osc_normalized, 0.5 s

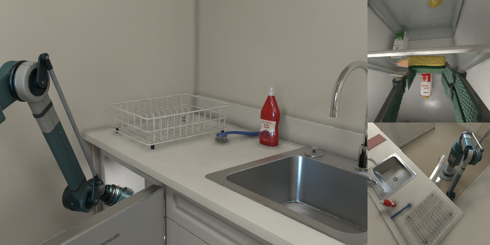R 1044 451 553, 83 -15 -54, 17 98 0, 73. Camera 127 -1011 1406, 58 78 -25, 80 -60 0

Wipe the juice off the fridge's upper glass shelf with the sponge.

[-0.002, -0.146, 0.004, 0.000, 0.000, 0.000, 0.12]
